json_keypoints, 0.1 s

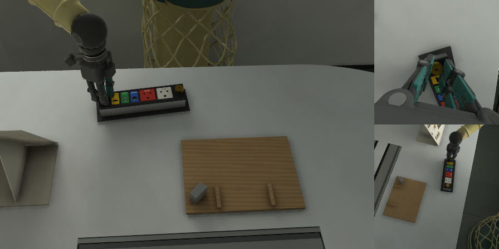R 601 -469 72, 1 0 -100, -76 65 -1, 22. Base. Camera 1429 -487 969, -58 20 -79, 29 96 2
{"arm": {"points": [599.7, -468.9, 191.8, 617.1, -483.1, 72.0, 585.2, -455.6, 71.5]}, "base": [0.0, 0.0, 0.000]}

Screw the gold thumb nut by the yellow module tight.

{"arm": {"points": [599.9, -469.9, 192.4, 625.1, -486.3, 72.7, 577.7, -454.1, 72.0]}, "base": [0.1, 0.0, 0.000]}
